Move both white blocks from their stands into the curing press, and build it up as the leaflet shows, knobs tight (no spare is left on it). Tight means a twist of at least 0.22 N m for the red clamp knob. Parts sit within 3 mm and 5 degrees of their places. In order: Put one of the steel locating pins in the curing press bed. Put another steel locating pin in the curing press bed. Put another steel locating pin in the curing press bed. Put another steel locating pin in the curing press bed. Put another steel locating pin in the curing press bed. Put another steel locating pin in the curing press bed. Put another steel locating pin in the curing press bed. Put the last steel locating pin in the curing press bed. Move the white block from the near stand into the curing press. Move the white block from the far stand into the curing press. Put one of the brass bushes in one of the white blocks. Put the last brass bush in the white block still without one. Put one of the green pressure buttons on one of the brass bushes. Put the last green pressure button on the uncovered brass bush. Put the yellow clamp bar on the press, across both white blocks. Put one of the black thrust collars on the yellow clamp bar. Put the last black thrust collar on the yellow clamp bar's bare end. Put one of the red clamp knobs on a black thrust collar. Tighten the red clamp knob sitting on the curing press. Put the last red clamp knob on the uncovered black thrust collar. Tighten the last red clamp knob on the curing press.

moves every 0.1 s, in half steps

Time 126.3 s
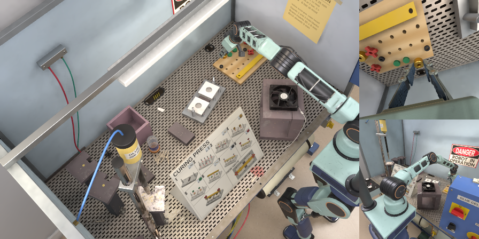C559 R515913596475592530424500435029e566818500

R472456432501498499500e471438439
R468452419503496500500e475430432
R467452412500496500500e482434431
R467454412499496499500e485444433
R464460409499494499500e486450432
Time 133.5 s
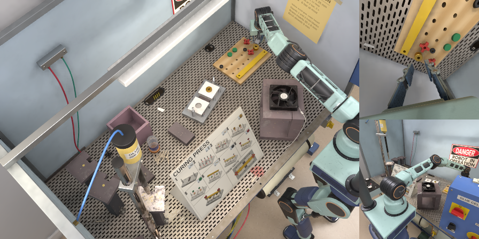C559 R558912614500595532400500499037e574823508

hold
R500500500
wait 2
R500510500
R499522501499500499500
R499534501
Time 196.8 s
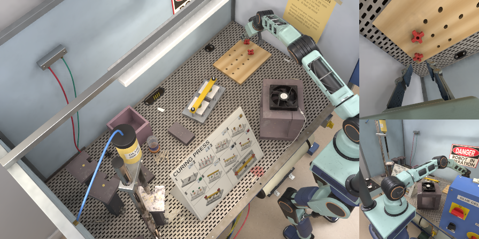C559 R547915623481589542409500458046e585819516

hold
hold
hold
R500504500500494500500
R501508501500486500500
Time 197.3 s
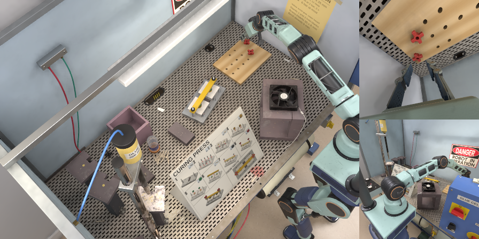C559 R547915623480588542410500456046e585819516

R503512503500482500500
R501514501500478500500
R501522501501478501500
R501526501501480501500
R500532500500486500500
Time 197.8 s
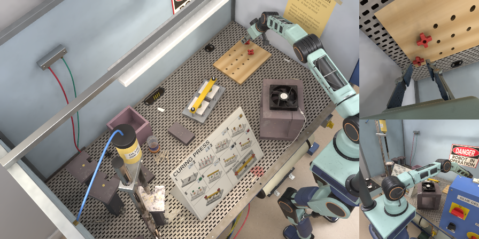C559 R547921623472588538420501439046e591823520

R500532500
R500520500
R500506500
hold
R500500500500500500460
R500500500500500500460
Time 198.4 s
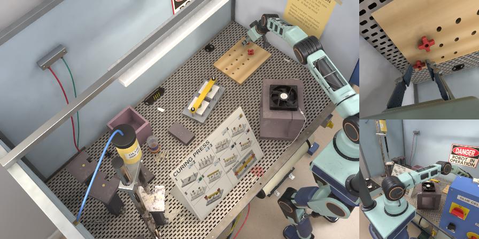C559 R547924623472588537421500439045e592827521

R500500500500500500460
R500500500500500500490
R500500500500500500490
R500500500500500500490
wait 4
R500490500
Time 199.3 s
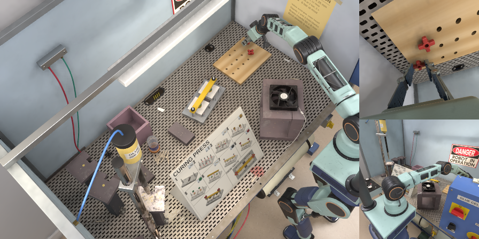C559 R547925623472588537421500438037e592827521

R500480500
R500472500
R500470500
R499470499
R499476499
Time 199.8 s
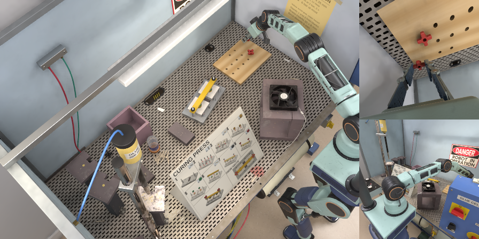C559 R547917623471588537421500439037e592821520

R500488500
hold
R500498500
hold
R499500499
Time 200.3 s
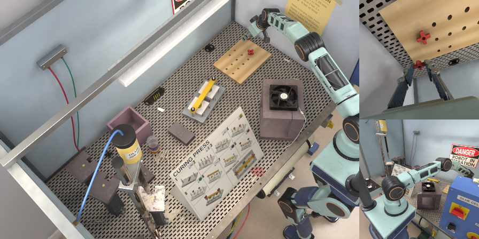C559 R547916623472588537421500439037e592820520

R490498487
R482494473e480470480
R468486453501498499500
R458478438500496500500
R449470426500496500500
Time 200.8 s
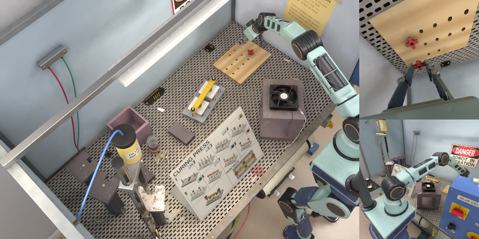C559 R540913614471588537422501437037e587810514

R449466423499496499500
R448462422499496499500
R448460422499494499500
R448460422499494499500
R448460425497494500500
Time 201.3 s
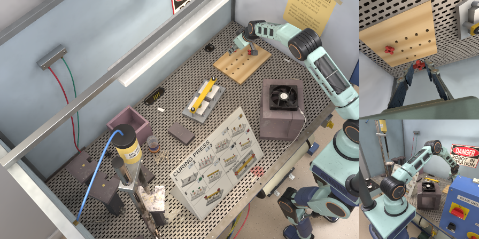C559 R526902592469588536425501434037e580794500

R448462425
R448464422500496500500
R445466419500494500500
R447468421499494499500
R447476421499496499500e473478439
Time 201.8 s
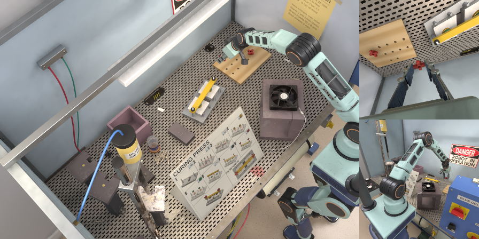C559 R511892571467588534428501430037e575783485

R447486421500496500500e473484442
R456504436500496500500e476496459
R471520459
R483532480
R496530493
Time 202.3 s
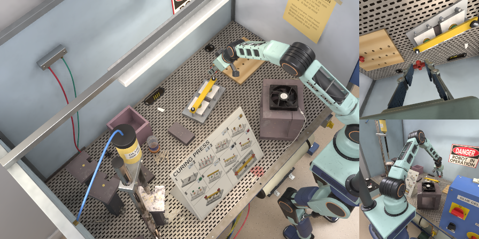C559 R501895557467588534430501429037e569783476

R500516500
R501506501
hold
hold
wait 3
R500512500
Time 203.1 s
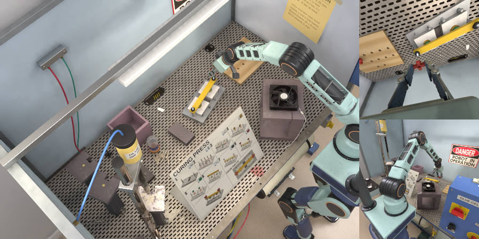C559 R501897557467588533430501429037e568784477

R499524499
R497532500
R500530500
R500522500
R500514500
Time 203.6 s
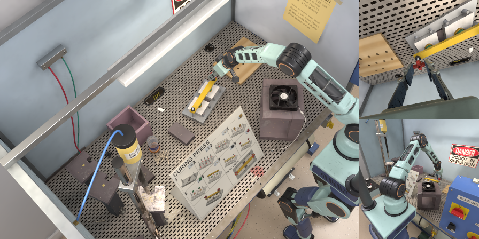C559 R501904556467588533430501429037e567787479

hold
hold
hold
R500506500
R500510500
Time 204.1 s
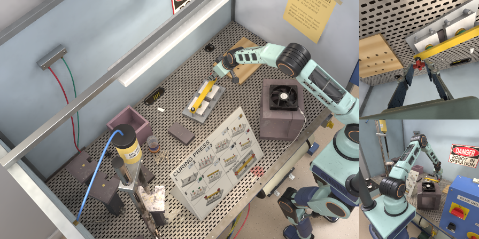C559 R501906556467588533430501429037e567788480

hold
hold
hold
R500502500491522508500
R500502500483544517500
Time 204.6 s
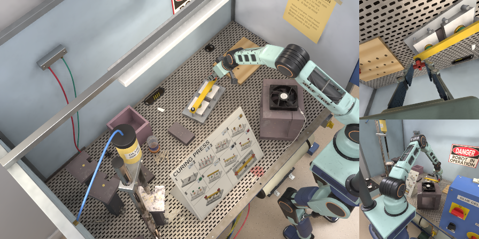C559 R501906556468588534422496437037e566789479

R500500500479552521500
R500500500477550523515
R500498500486532517508
R501500501494512508500
R500500500497502503500
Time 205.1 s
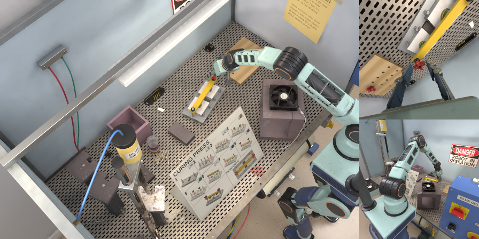C559 R501906557467588534409480464046e564789477

R500500500497500500500
R499500501493498493500
R496504501485498484500
R497504503482500482500
R499504501482500482500
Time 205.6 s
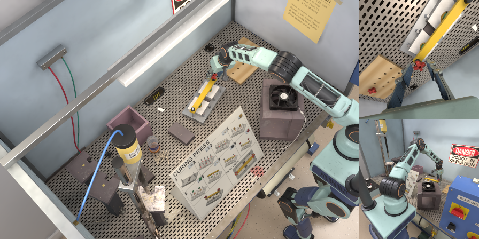C559 R501906557477594523407486465046e561795478

R499502501482500482500
R499502504482500482500
R499504504482500482500
R500504503485496482500
R500502500493476487500
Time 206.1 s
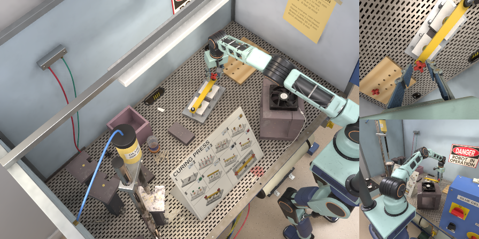C559 R500907558494600508407497463046e558811486

R500500500500450494500
R500498500504426496500
R499500501506408494500
R499500499507402493500e506496506
R500498500507402493500
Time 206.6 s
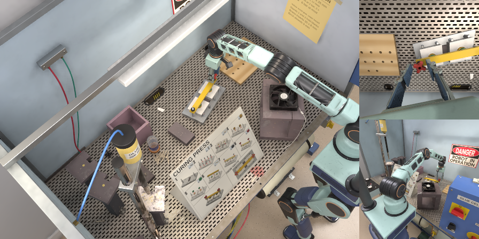C559 R500907557494600507460504409046e560812489

R500498500506400494500
R500500503506400494500
R501500501507400493500
R499500499507402493500
R500500500506402494500e507496507
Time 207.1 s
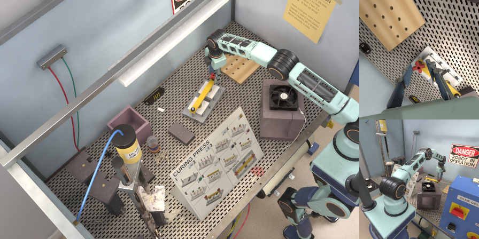C559 R500907557494600507551509414046e562810492

R500500500506404494500
R500500500506416494500
R500500500504436496500
R500500500501466499500
R499500499500490500500
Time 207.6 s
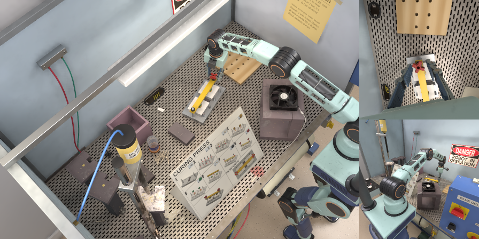C559 R500907557494600507590508457046e564810494

hold
R500500500
R500500500500500500460
R500500500500500500460
R500500500500500500460
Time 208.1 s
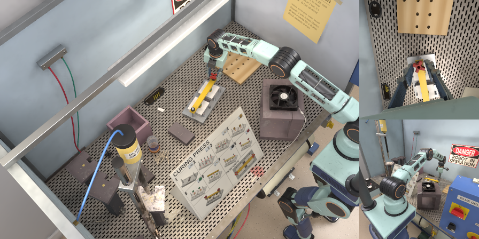C559 R500907558494600507590509457036e564810494

R503500500500500500462
hold
hold
R503500497500506500500
R503500497499528501500
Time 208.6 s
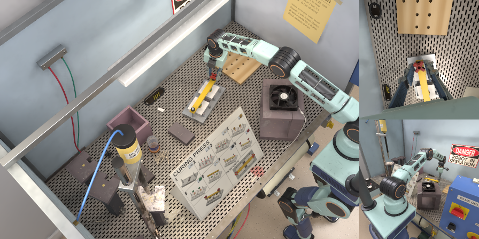C559 R500907558494600507589509456033e564810494

R503500497496554504500
R503500497494578506500
R503500497493596507500
R503500497491606508500
R501500499493606510500
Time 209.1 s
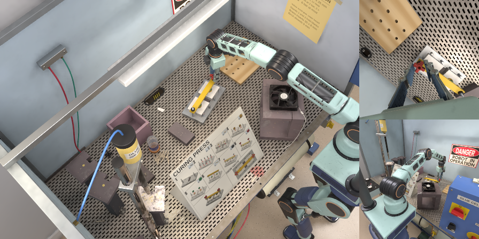C559 R500907558495600507525508404033e562811492

R501500499493606510500
R501502499494606508500e486502483
R500502500493606507500
R500502500493606507500
R501502501491604508500
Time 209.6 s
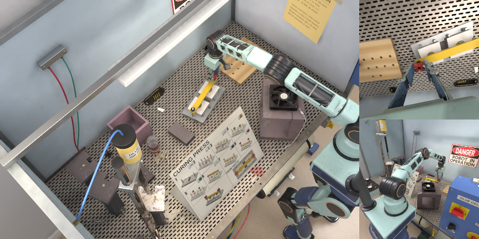C559 R500907557494600508432502427032e559812488

R501500501491602508500
R501500501491604508500
R503500503491606508500
R503500503490604510500
R504500504493606510500e492508491
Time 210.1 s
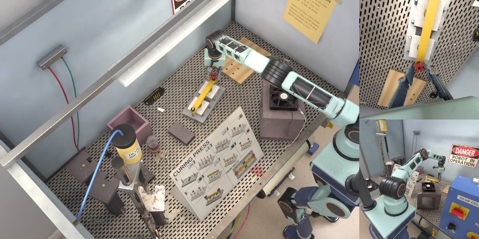C559 R500907557495600507402494516032e557815486

R506500503493606510500
R507500504494604508500
R507500504494604508500
R507500504494606508500
R508500503494606508500
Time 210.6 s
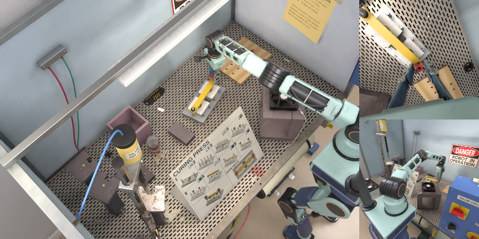C559 R500908557495600506461492592032e555818484

R507498501494604508500
R507498501496604507500
R508498500494602506500e489508486
R507498499494588506500
R507498499493568504500
